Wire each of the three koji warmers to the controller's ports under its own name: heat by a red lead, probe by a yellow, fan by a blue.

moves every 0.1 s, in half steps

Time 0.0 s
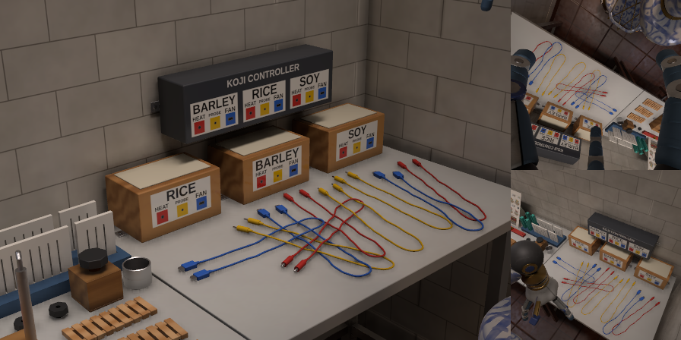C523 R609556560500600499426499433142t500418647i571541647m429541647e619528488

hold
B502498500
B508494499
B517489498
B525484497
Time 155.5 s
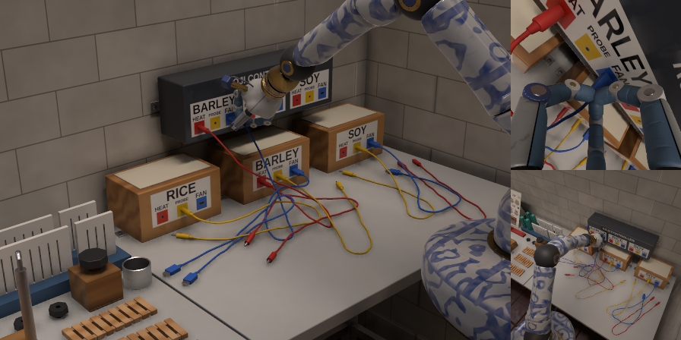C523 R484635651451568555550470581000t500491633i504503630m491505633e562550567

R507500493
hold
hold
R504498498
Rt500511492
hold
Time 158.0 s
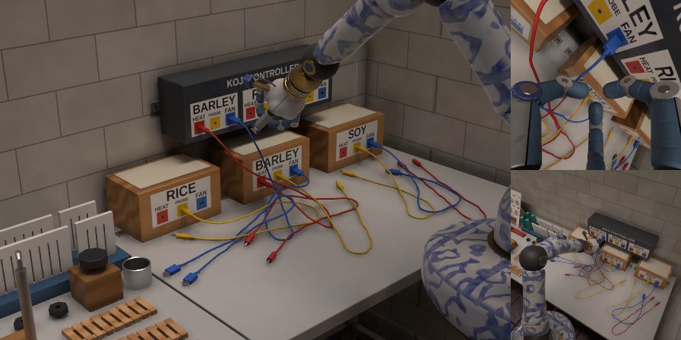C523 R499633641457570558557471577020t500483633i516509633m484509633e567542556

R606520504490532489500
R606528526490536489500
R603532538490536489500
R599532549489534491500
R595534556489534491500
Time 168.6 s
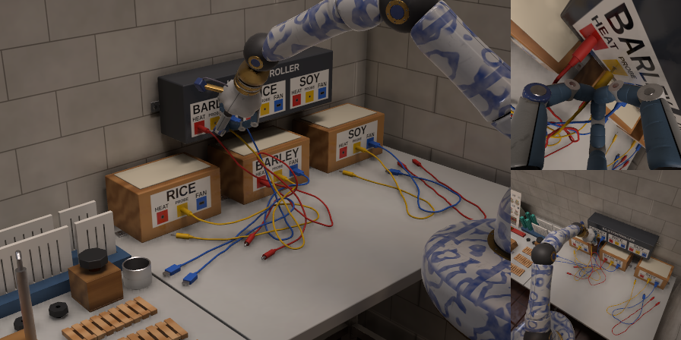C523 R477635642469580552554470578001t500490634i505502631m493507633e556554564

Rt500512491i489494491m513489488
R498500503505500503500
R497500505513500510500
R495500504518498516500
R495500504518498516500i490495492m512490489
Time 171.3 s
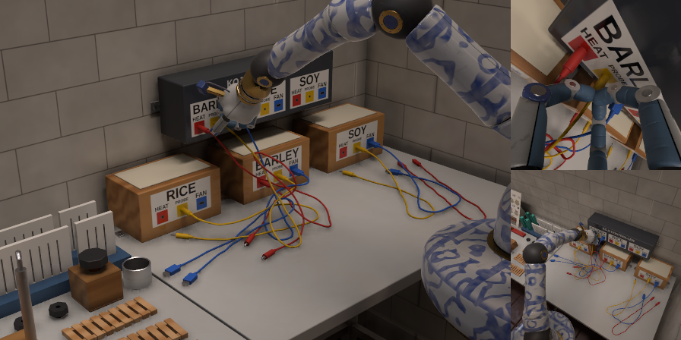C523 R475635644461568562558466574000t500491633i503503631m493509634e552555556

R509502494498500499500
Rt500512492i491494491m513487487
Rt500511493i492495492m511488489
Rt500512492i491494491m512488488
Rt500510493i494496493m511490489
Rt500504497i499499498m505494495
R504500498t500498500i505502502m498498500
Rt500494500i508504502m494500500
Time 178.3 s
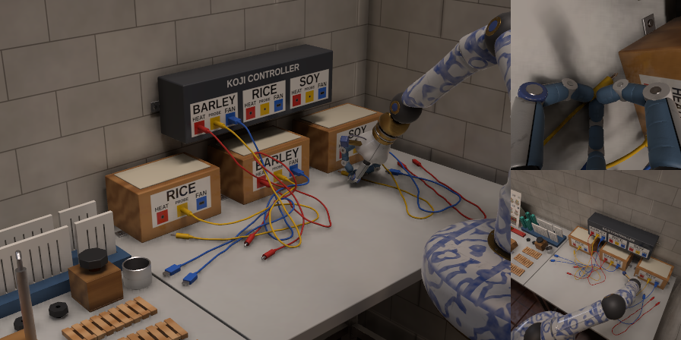C523 R552684687457583536525472593006t500488631i508505629m491506631e618580615

R502504501m505496496
R503502502t500505497i497498500
R502498504i496497499m506495495
R502490501t500506496m507494494
R503480499
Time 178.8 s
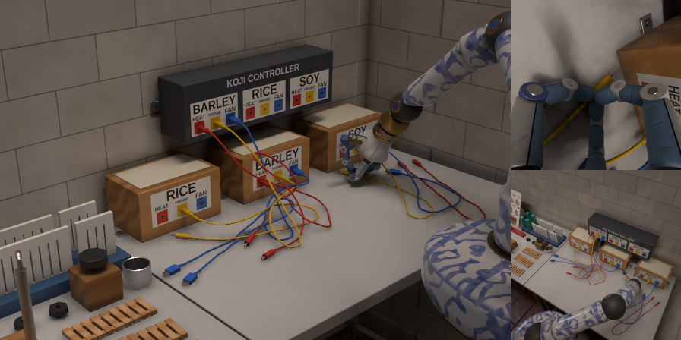C523 R552683687457583536525472593002t500489631i506503629m492506631e618580615

R502474497t500505497i496498498m506496496e510484492
R502468497m506496496e511480490
R502464497i497499499e509478489
R502476497t500505498e507484493
R501490498
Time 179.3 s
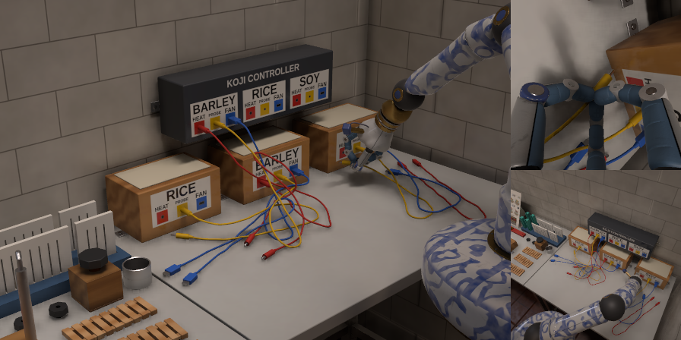C523 R553676686457582537525472593002t500490632i505503629m492506632e620575613

hold
R500500500t500505497i496498498m507495495
R500496500t500506496i495497497m508494494
R494480501t500507496m509494494
R487458499502502501500i494497496m509494493
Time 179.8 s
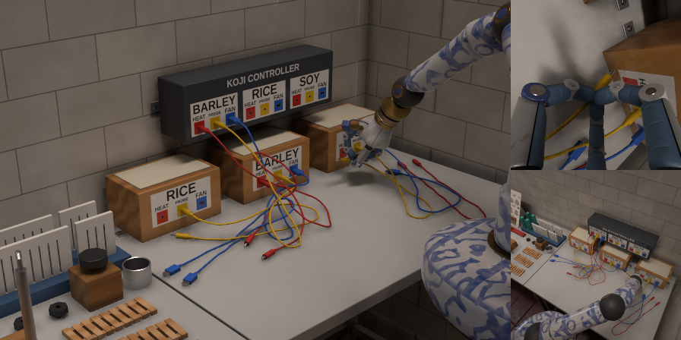C523 R552673686457582537525472593001t500490632i505503630m492506632e620574612

R481432493503508502500
R477412488504512505500t500507495i494496496m509493493
R474400484504514505500
R474400481506516506500
R475402480506516506500
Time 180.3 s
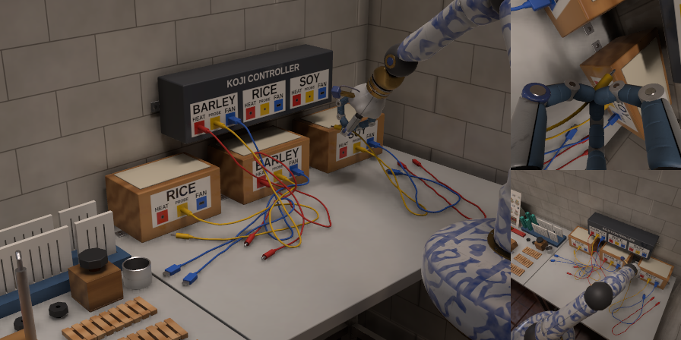C523 R547652683458579545536469588001t500490633i505503630m492506633e613557601

R472404480506516506500
R464418494506516506500
R455438512505514503500
R458474526503510502500
R469502528
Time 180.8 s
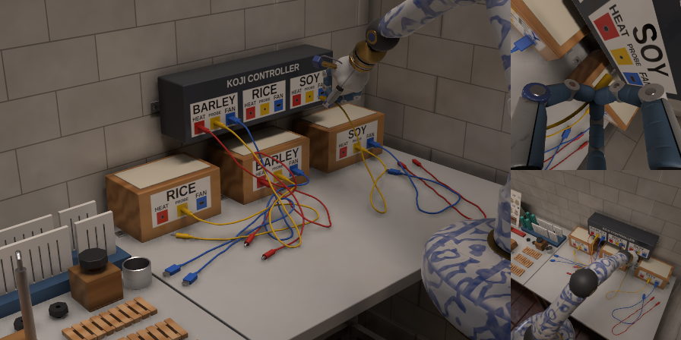C523 R537634684461575553548467581001t500490633i505503630m492506633e602548592

R484510518t500508495i493496496m510493492
Ri494496496
hold
Ri493496495
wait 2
R497500505502498501500
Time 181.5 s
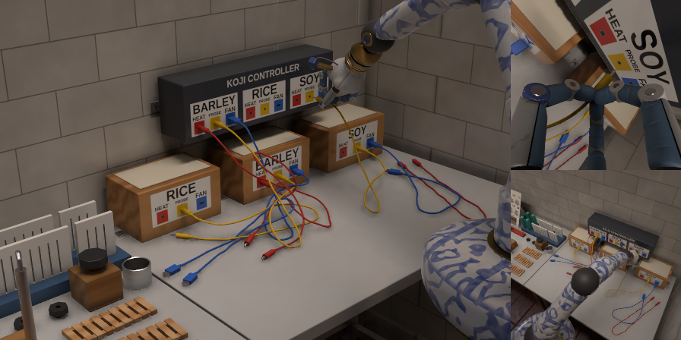C523 R535635686462575554548467581001t500490633i505503630m492506633e600550594

R493500507503496502500
R491500511
R491500511
R492502509
R493500507
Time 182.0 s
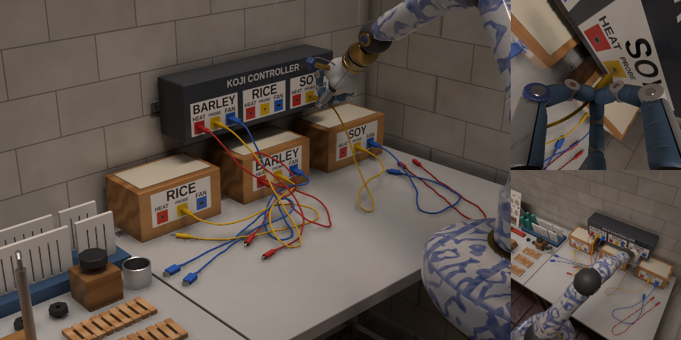C523 R533635689460574554547466581001t500490633i505503630m492506633e600552596

R495498504
hold
Rt500509494i492495495m511492491
Rt500510493i491495493m513491490
R499500502501500503500t500511492i490494492m514491488
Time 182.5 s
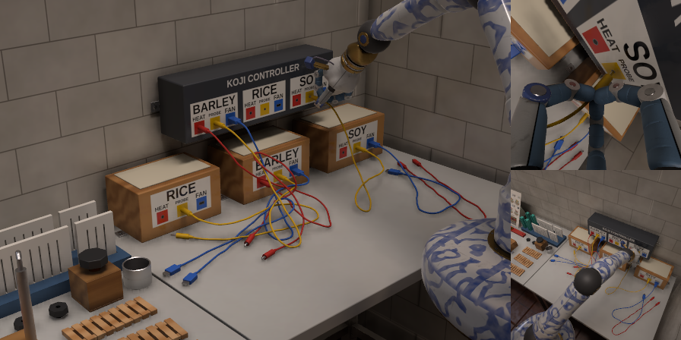C523 R532635689460574554547466581001t500490633i505503630m492506633e600553596

R497500505506500509500
R493500507512500512500
R492500509511500509500
R491502511
R491500511
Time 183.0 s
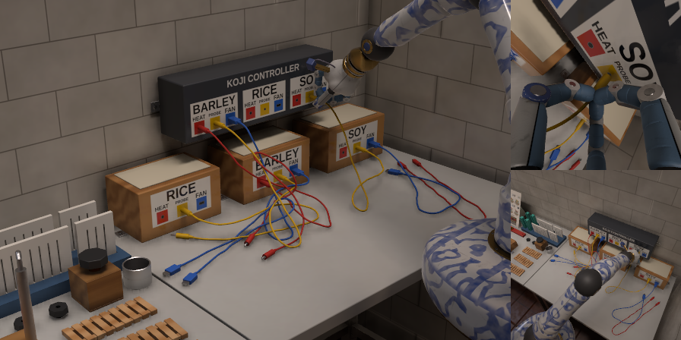C523 R532635691456568558549464579001t500490633i504503630m492506633e600553596

R488500512
R486500515
R485500517
R487502518
R488500516
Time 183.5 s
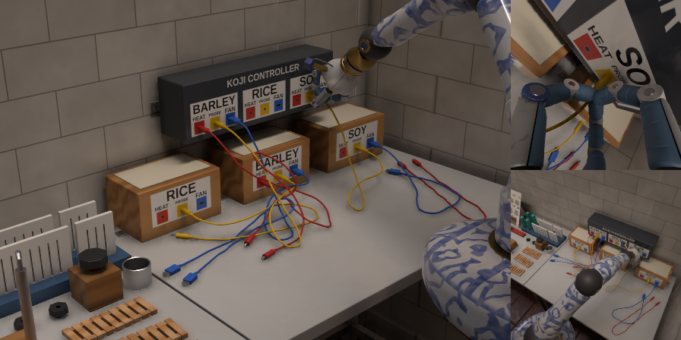C523 R531635692456568558549464579001t500490633i504502629m491505633e600554597

R484500518
R482502522
R481502523
R479502527
R495502504
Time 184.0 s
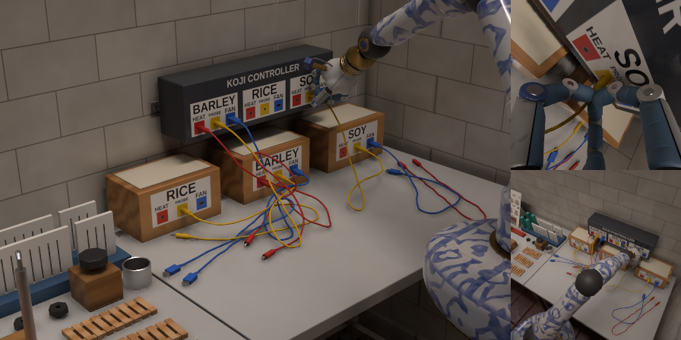C523 R530635692456569558549465580001t500489632i503502628m490505632e599555598

R496502502502500501500
hold
hold
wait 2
R498502503
R500502500501500503500
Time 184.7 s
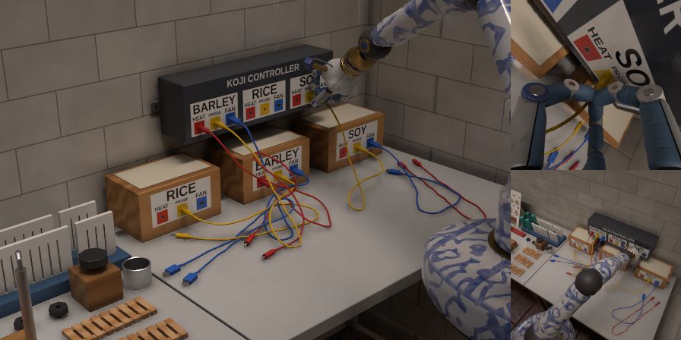C523 R530635692455568558549464579001t500490633i503503629m491505633e600554597

R503502495
R507500493500500500500
R507500493t500510493i492495494m513492489
Rt500511492i491494492m514491488
Ri490494492m514490488
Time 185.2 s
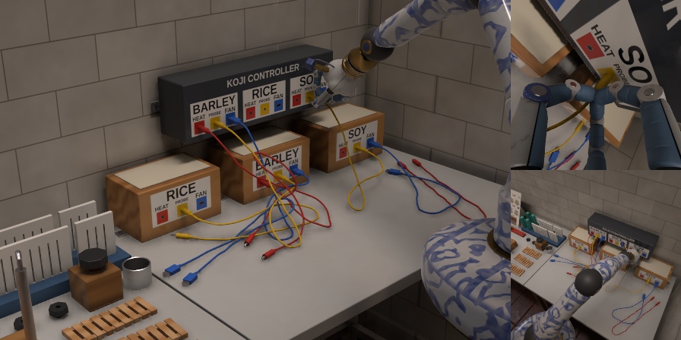C523 R531635691455568558549464579000t500491633i504503630m492506633e601553597

hold
R501500498
hold
R501500498t500507494i494496494m510493491
Rt500500497i501500499m502497496
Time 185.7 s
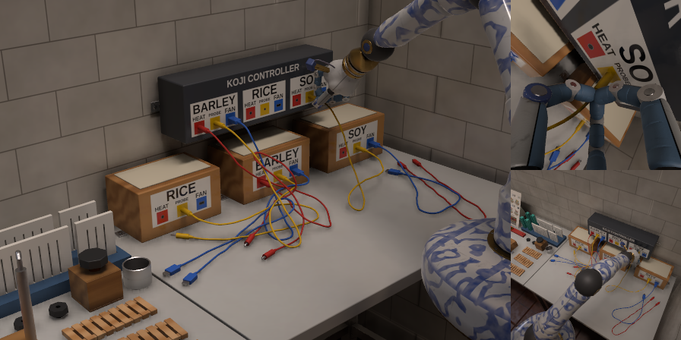C523 R531635690455568558549464579000t500491633i505503631m492506633e601553596

Rt500495500i507504502m496501499
Rt500494500i508504502m495501499
R501498498m494502501
Rt500498500i503502501m497501500
Rm499501500
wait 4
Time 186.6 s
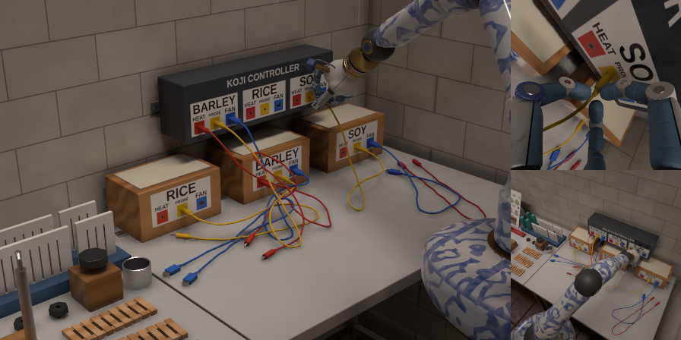C523 R531635690455568558549464579013t500485632i512507632m488507632e601553596

R516492482t500497500i503502500m497502500
R534486464498498499500
R563486452497494498500t500497500i503502500
R583496453493492496500
R600516472491486492500
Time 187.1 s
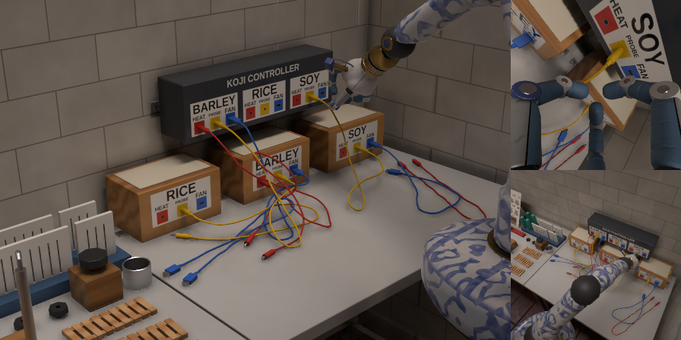C523 R543634681454570555546465582020t500482632i515509632m485509632e612547591

R605532494490482489500
R608542515490480489500
R607544524489480491500
R601546530488480488500
R596554536488482488500e570574531
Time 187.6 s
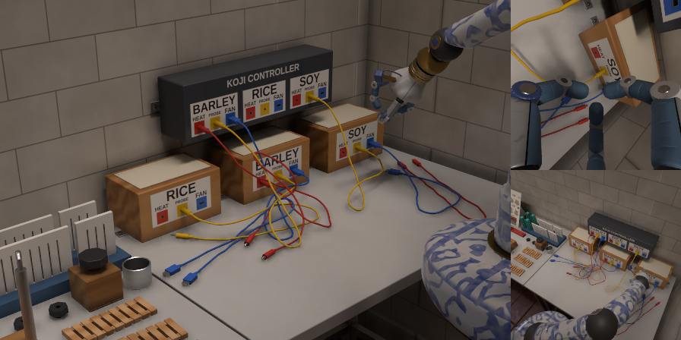C523 R570644684453578541528469591020t500482632i515509633m485509632e639559597

R578572530492484490500e552576534
R563590523494488491500e536574534
R539602513497492493500
R520606505498494496500
R509588501
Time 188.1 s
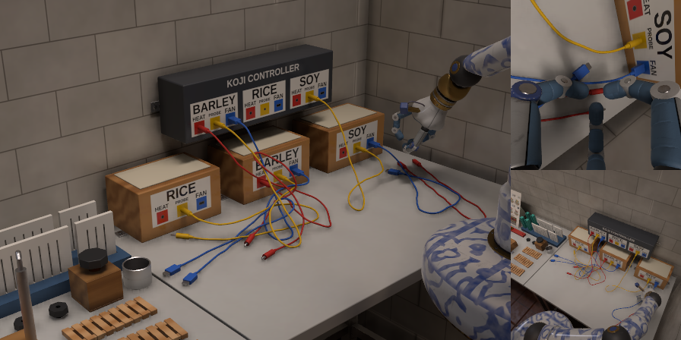C523 R584667689454583531516473595020t500482632i515509633m485509632e648578606

R504562500499500497500
R503530499
hold
R501500498
hold
R498500499
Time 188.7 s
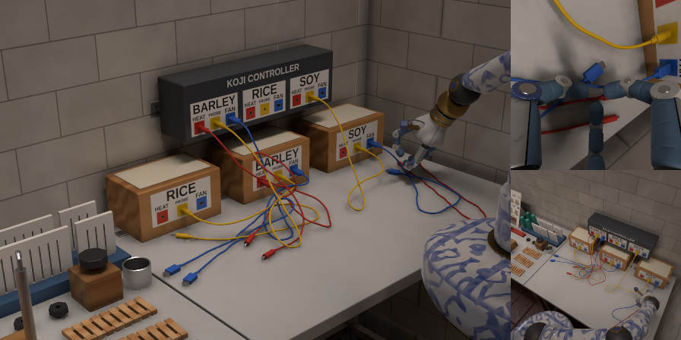C523 R585676689455584531515473595020t500482632i515509633m485509632e647582608

R496504500
R496506500
R494508501
R493508500499500497500
R491508499
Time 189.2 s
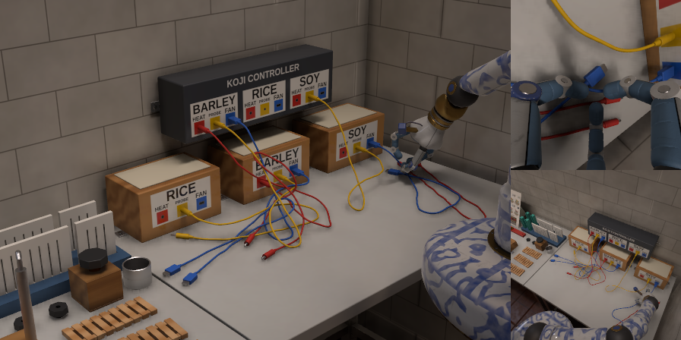C523 R584678689456584531515473595020t500482632i515509633m485509632e646583609

R492508497500502500500
R494510499500502500500
R496508500
R493508500
R494508499498502499500
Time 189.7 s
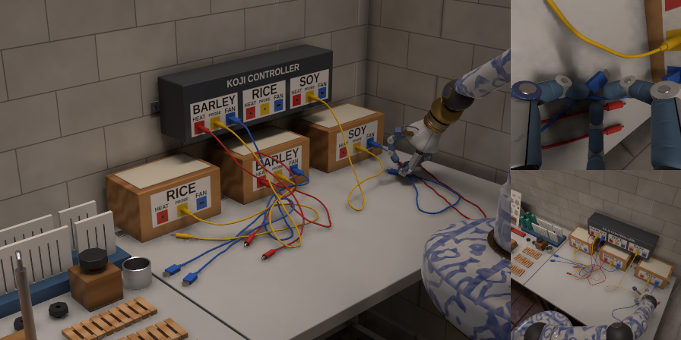C523 R582680689457585531516473595020t500482632i515509633m485509632e644583610

R496510500
R497510501
R498510499
R498510499
R500510500
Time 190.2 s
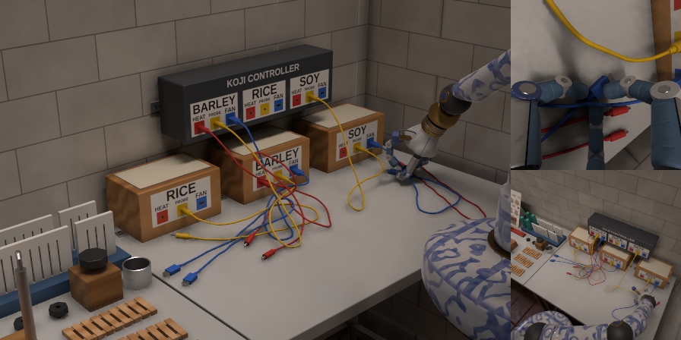C523 R581682688457585531516474595020t500482632i515509633m485509632e643584611

R500508500
R500506500
R500506500
R500508500m499499501
R500500500
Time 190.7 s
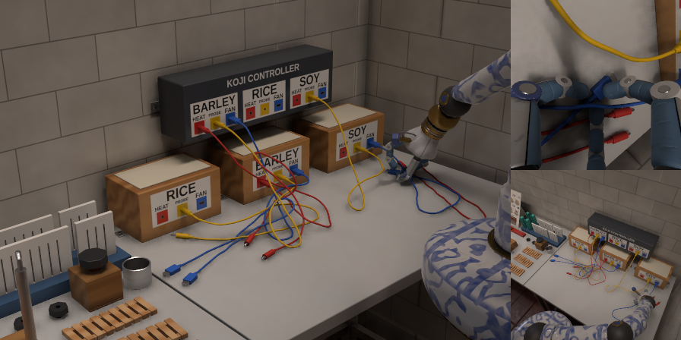C523 R581684688457585531516474595019t500482632i515509633m486509632e643585611

hold
Rm498499501
hold
Rm498499501
hold
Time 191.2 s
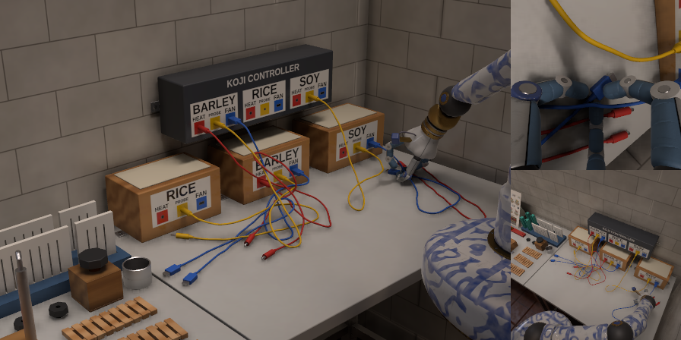C523 R582684689457585531516474595020t500482632i515509633m485509632e643585611

Rm497499501
Rt500502500i498499500m500498501
R496504495t500501499i498499499m501499499
R492508490t500503498i495497497m504497497
R488512488t500504500i497498500m503497500
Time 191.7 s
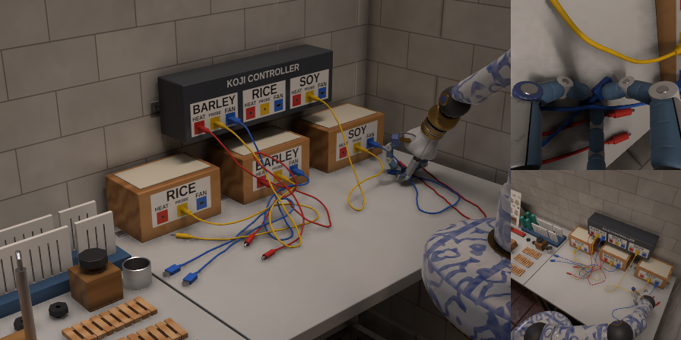C523 R581684688457585531516473595016t500484631i514508632m487509632e642584611

R489514491i497498501m502497501
R493514493t500502503i498498502m501497502
R493512496t500502502i497498501m502496501
Rt500503502i501500500m502496500
R494512499t500504501m498498500
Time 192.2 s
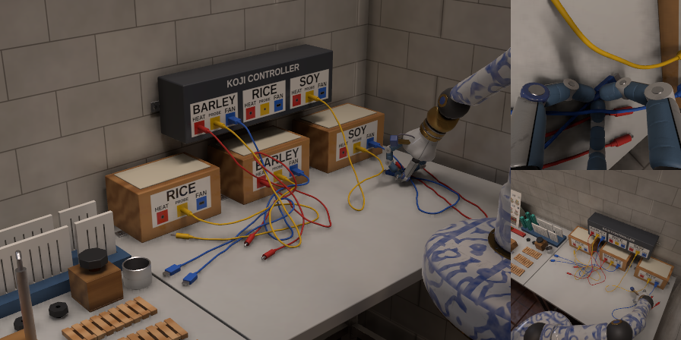C523 R580684686458585531516473595009t500490632i511507633m490509633e642584611

Rt500504501
Rt500504500
Rt500505500
Rt500505500
Rt500500499
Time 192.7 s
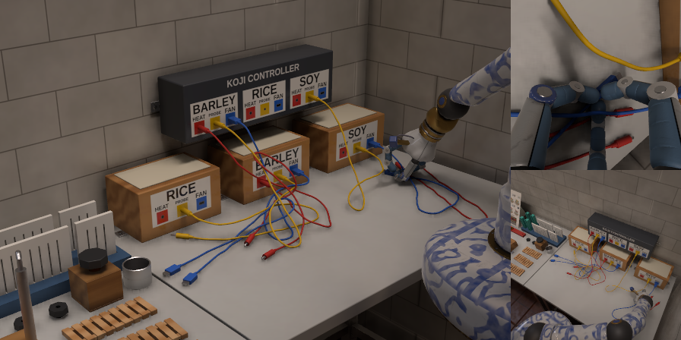C523 R580685686458585531516473595006t500496633i513508632m490510632e641583611

Rt500502498i496497498m502495499
Rt500503497i494496497m504494497
Ri494497497
Rt500505497i494497497
R496510500499500502500m505494497
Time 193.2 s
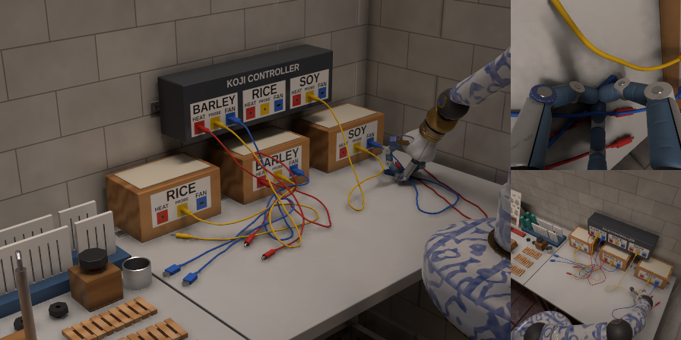C523 R580685686458585531516473595004t500496633i510506630m490509632e641583611

hold
Rt500505496i496497498m505493496
R494508501501500503500t500506495i494497497m506492495
R493504503t500507495i494496496m507491494
R493500503i493496496m508491494
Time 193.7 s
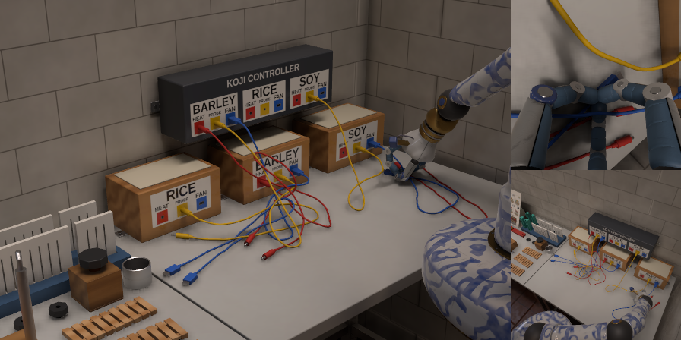C523 R580685686458585532517473595002t500496633i509505630m491510632e641583611

R494494501498500503500t500508494i493496495m509491493
R501486498i492496495
R505476496t500507495i494496496m508491494
R509466494i495497497m506492495
R509464494
